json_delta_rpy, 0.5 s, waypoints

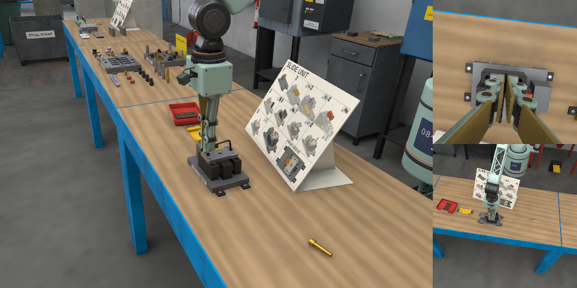R 946 -147 116, 0 -1 -100, -3 -100 1, 3. Camera 1316 643 580, -40 -79 -47, -90 44 1

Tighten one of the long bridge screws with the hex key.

{"arm": {"position": {"x": -22.3, "y": -49.4, "z": -0.6}, "rotation": {"roll": 0.0, "pitch": 0.2, "yaw": -43.1}, "grip": 0.00}}
